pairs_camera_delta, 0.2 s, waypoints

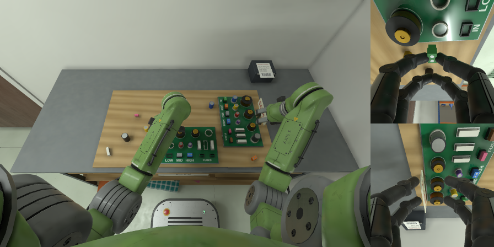R 340 -21 705, 0 17 99, -100 0 0, 37, tips 18 -27 146, 18 26 146, -18 26 147, -18 -26 147. L -137 52 717, -43 41 81, -10 87 -49, 7, tips 19 11 145, 18 -12 145, -18 -4 145, -18 5 145. Base. Head 0 60. Camera 746, 0 -50 -87

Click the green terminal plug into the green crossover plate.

R: position x=+0 y=+0 z=-1 rotation rx=+0.1 ry=+0.1 rz=+0.0 grip=-1 index index_x=+0 index_y=+0 index_z=+0 middle middle_x=+0 middle_y=+0 middle_z=+0 ring ring_x=+0 ring_y=+0 ring_z=+0 | L: position x=+3 y=+49 z=-16 rotation rx=-0.5 ry=-2.7 rz=-3.6 grip=-7 thumb thumb_x=+0 thumb_y=-29 thumb_z=-18 index index_x=+0 index_y=+41 index_z=-29 middle middle_x=+0 middle_y=+39 middle_z=-31 ring ring_x=+0 ring_y=-38 ring_z=-30 | base forward=+0 left=+0 turn_left=+0.0
